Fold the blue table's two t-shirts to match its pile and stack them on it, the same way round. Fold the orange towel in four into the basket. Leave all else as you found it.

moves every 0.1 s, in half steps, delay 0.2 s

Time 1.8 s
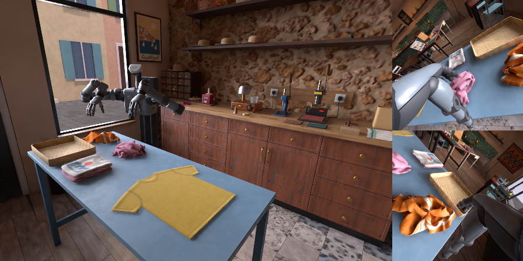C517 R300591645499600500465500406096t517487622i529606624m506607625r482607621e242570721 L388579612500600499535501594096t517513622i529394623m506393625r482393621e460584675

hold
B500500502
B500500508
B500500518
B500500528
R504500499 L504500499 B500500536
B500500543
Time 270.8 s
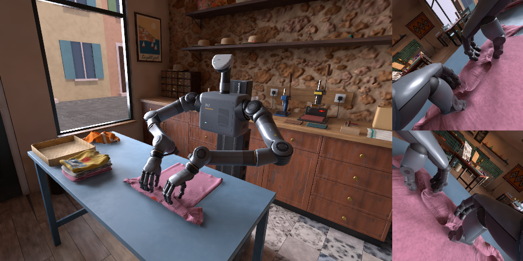C517 R448636460496599487470487406039t516519624i526574625m506574625r485575621e425582574 L474634440488599492585514550038t516480624i526425624m506425625r485426621e592589459

R500506503t501505500i499494500m500495500r501494500 L504506502t501495500i500504500m500505500r500505500
R501504504t501505500i499494500m500495500r501494500 L504506502t501496500i500504500m500505500r500505500
R499504506i499494500m500495500r501494500 L504506502t501496500i500504500m500505500r500505500
R501504504t500505500i499494500m500495500r501494500 L504504502t501496500i500504500m500505500r500505500
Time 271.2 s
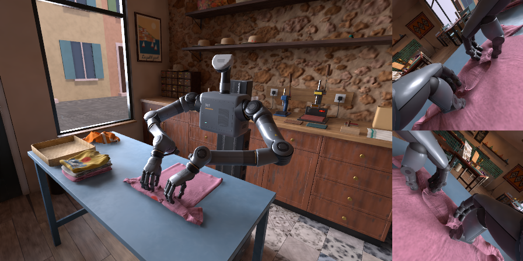C517 R448636461496599487470487406024t517526624i525565625m506567625r486566621e425582574 L475634441488599492585514550026t516475624i526431624m506433625r486433621e593589459

R501504504t500504500i499494500m500495500r501494500 L506504501t500496500i500504500m500505500r500505500
R501504504t500505500i499494500m500495500r501494500 L506504501t500496500i500504500m500505500r500505500
R498504504t500505500i499493500m500495500r501494500 L504504502t500496500i500504500m500506500r500505500e507496499
R498504504t500505500i499493500m500495500r501494499 L504504502t500496500i500504500m500506500r500505500e504496499
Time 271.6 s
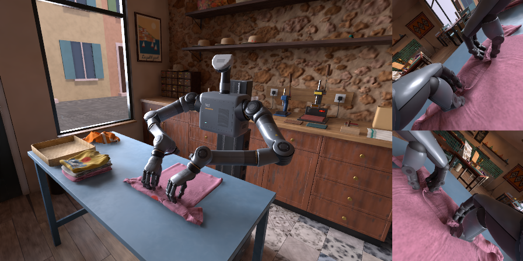C517 R449636462496599487470487406013t516530624i525558625m506561625r486559621e425582575 L476635441488599492585514550016t517470623i525435624m506439625r486439621e594589459

R501504504t500505500i499493499m500495500r501494499 L504504502t500496500i500504500m500506500r500505500e506498501
R501504504t500505500i499492499m500494500r501494500 L504504502t500496500i500505500m500506499r500505500
R501504504t500505500m500494500 L504504502t500496500i500505500m500506499r500506500
R501502504t500506500m500494500r500495500 L506504501t500495500i500505500m500506500r501506500
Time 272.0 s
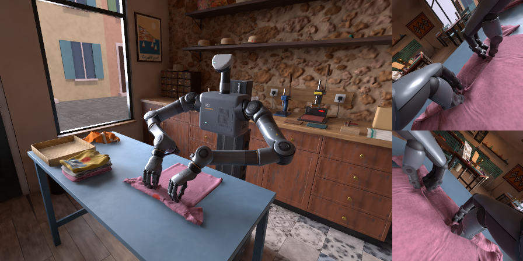C517 R449636463496599487470486406002t517535624i524552625m506555625r487552621e425582576 L477635442488599492585514550006t516466624i525440625m506446625r487445621e595588459

R502504506t500507499i500497499m500493499 L506504501t501495500i499506500m500505500r501506500
R501504507t501509497i500494498m500496498 L506504501t500495500i499506500m500505500
Rt503523491i499485494m500491495 Lt500494500i499507500m500503499
Rt505534484i498478490m500488493 Lt500493500i499508499m500502499
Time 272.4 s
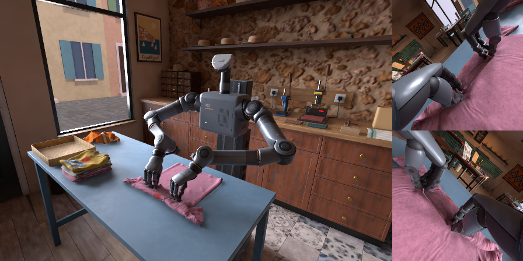C517 R449636464496599487470486406000t517536624i524552625m506553626r487548621e425582577 L477635442488599492585515550000t517463624i524445626m506449626r487451621e595588460

Rt505537481i498476489m500488493 Lt500491499i499507498
Lt501489496i499508497m500506497
Rm500488494 Lt503475490i499515494m500510496
Lt505463482i498521491m500513494
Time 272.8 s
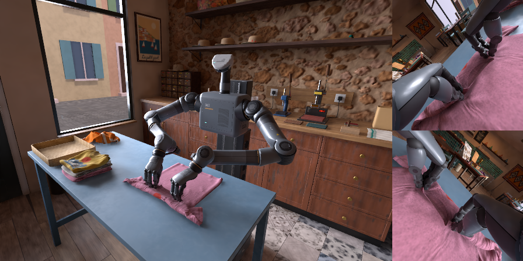C517 R449636464496599487470486406000t516538624i524551625m506551625r487547621e425582577 L477634442488599492585515550000t516463625i524449625m506450625r487452621e595588460

Lt506459479i498522489m500513493
hold
hold
hold
Lt507460480
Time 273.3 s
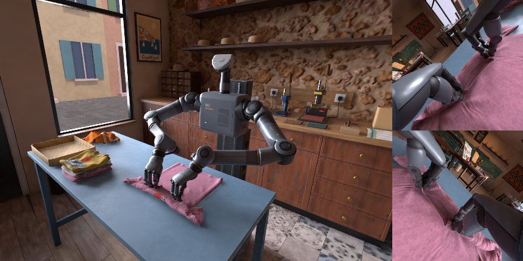C517 R449636464496599487470486406000t516538624i524551625m506551625r487547621e425583577 L477635442488599492585515550000t515462625i524450625m506450626r487452621e595588460

hold
R499498498 L500498497
R496484495503500500500 L498486494500498497500
R495474494504500502500 L495476491501498494500
R495468494506502501500 L494470492501500494500
R495468494506502501500 L494470495499500496500
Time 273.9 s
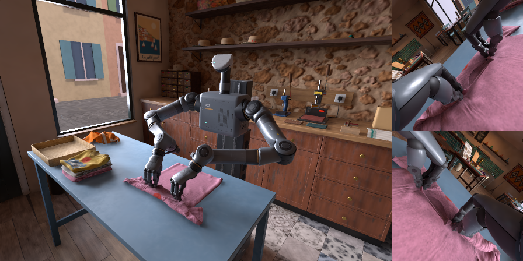C517 R449633463495599489470488405000t516538624i524551625m506551625r487547621e424581576 L477631441491599492585512551000t515461625i524450625m506450626r487452621e594586458

R495470494504500502500 L494470495499500496500
R496478495503500500500 L494476495
R498488497 L498488497500500497500
hold
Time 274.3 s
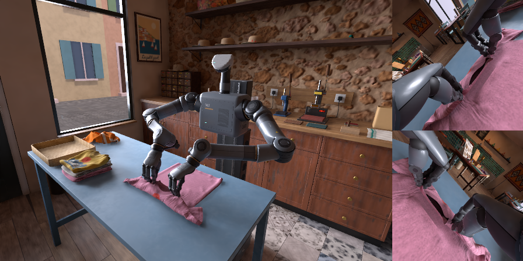C517 R448627462495600492470491405000t516538624i524551625m506551625r487547621e424577574 L476626440493599492585510551000t515461625i524450625m506450626r487452621e592583456

hold
hold
R495494494503500500500 L494492492502500499500
R489484486506500498500e497478482 L488484484505500496500
R482476476508500494500 L480476475508500494500
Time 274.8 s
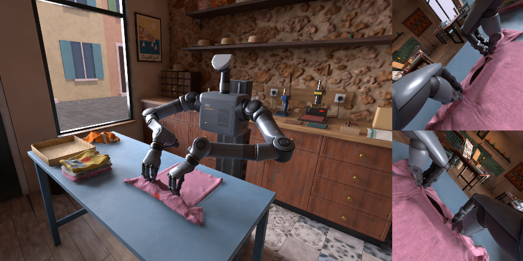C517 R447627462495600493470491405000t516538624i524551625m506551625r487547621e424577573 L475625439494600493586509551000t515461625i524450625m506450626r487452621e591583456

R474472467511500491500 L474474467509500493500
R472476461513500490500 L469476463511500491500
R471482459513500490500 L468484462511500489500
R468492459511500489500 L467492460513500490500e443478491
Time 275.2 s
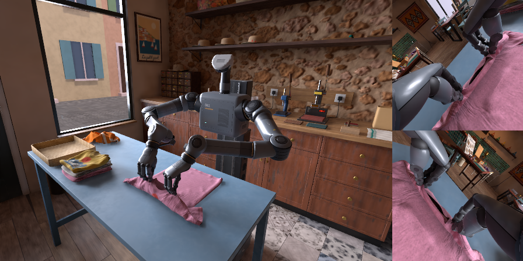C517 R443622456499600499469499405000t516538624i524551625m506551625r487547621e424571566 L471620434499600499586502551000t515461625i524450625m506450626r487452621e583579453

R467500457510500490500 L467500457511500491500e442478494
R468508459509500493500 L467510457511500491500
R469516460509500493500 L467516460511500491500
R471522462511500491500 L469520463508500491500
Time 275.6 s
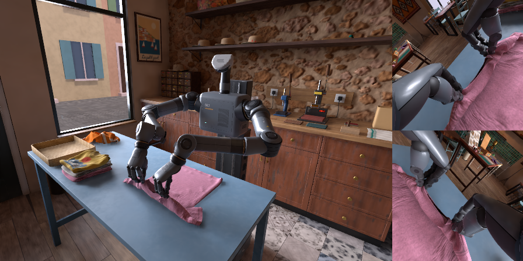C517 R436621447507599508470510405000t516538624i524551625m506551625r487547621e428568555 L464619425506599508586490551000t515461625i524450625m506450626r487452621e569574452

R473526462511500491500 L470526465508500491500
R477534467509500493500 L475534468509500493500
R479540473508500494500 L479538473508498494500
R484534482506500498500 L487534480505498496500
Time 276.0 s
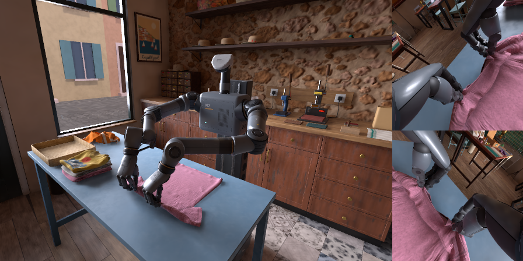C517 R430627438515597518471522407000t516538624i524551625m506551625r487547621e436568543 L457626417514597518585479549000t515461625i524450625m506450626r487452621e555573455

R490524490504500499500 L491524489503500498500
R495512496 L496512495
R499502498
hold
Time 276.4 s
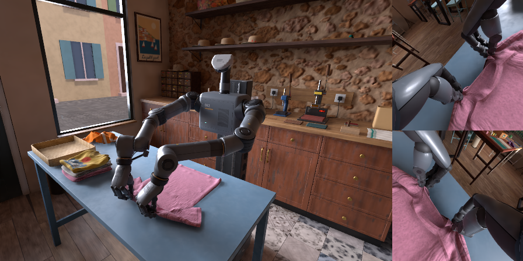C517 R427633436517596522472526407000t516538624i524551625m506551625r487547621e443569536 L455631414516596521584475548000t515461625i524450625m506450626r487452621e547573458

hold
R499500498497500502500t506535482i498478489 L502500499498500501500i498521490
R499500498495500504500t504524489i499487494m500497497r499506501 L499502498495500504500t505473488i499511495m500505496r500495500
R498500497494500505500t501502498i501506500m500511500r499514501 L498502497492500506500t503497497i501494500m500489500r499487501
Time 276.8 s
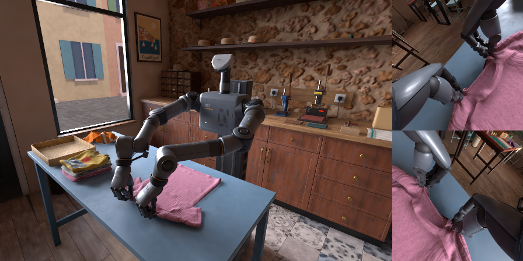C517 R427633435516597520472524407000t516539624i524552625m506551625r487547621e442570536 L455631414516597520584476548000t515461625i524450625m506450626r487452621e547573458

R496500495492502506500t501485500i502517499m500517500r498521500 L496502498492500506500t502514499i502482501m500482499r498478500
R498502497491502507500t501481501i502517500m500514500r499515500 L498502497491500507500t502519500i502480500
R498502497491500507500t500482501i501516499m500512500r499508499 L498500497491500507500t501519500i502483499m500488499r499490499
R498500497491500507500t500493500i501506500m500506500r500505500 L498502497491500507500t500508500i501493499r500496499
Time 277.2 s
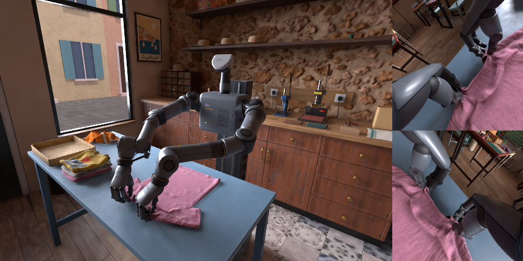C517 R426633434512598515470518406020t517529623i525565625m506565625r486566621e440571539 L454632413511598514585483550018t517470624i525436625m506434625r486433621e551575457

R496500495491500507500e489500511 L496502498491500507500
R499502496491500507500i500499500 L498502497491500507500r500499500
R499500496491500507500r500501500 L496502498491500507500
R498502497492500506500 L497502500492500506500
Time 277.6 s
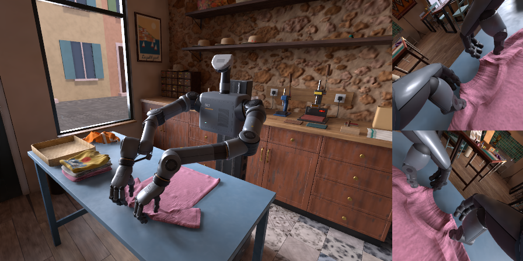C517 R426633433505600507470508405033t517522623i526571625m506571625r485571621e438571542 L453632412505600506586493551033t517478624i526428624m506429624r485429621e554577457

R498502497494500502500 L496500498495500504500
R495500491496500501500 L491500492498500504500
R491498482497500502500 L485500487
R484498469 L477498477497500502500
